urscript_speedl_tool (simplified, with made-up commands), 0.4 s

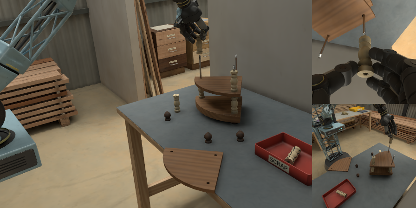R 167 319 1510, 34 87 36, -67 -5 74, 23, tips 0 -22 176, 30 16 177, 0 25 179, -30 16 177. Base. Camera 684, -4 39 92, 99 10 0

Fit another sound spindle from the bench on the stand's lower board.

speedl(in_tool([0.011, -0.001, 0.023, 0.00, 0.00, 0.00]), a=5)
rq_move(241)
set_thumb([0.000, 0.000, 0.000])
set_index([0.000, 0.000, 0.000])
set_middle([0.000, 0.000, 0.000])
set_ring([0.000, 0.000, 0.000])
set_base([0.000, 0.000, 0.000])
